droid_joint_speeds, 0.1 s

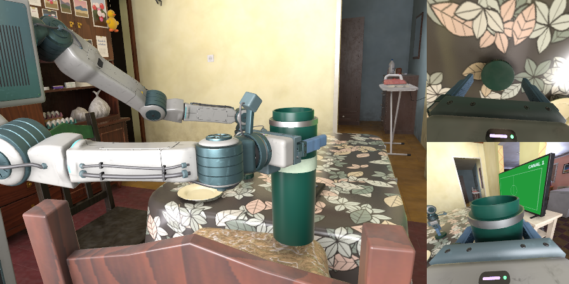R joints 50 -17 39 79 -52 91, 828 151 314, 43 90 -1, 90 -43 0, 85. L joints 27 47 41 42 -81 158, 503 753 51, 0 -1 -100, 21 -98 1, 110. Torso joints 832. Camera 927 -467 454, -41 89 -22, 91 41 -6

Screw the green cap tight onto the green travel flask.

[-0.01, 0.00, 0.01, -0.01, 0.00, 0.01, 0.32, 0.15, -0.10, -0.37, -0.11, 0.21, -0.15, 0.00, 0.000]
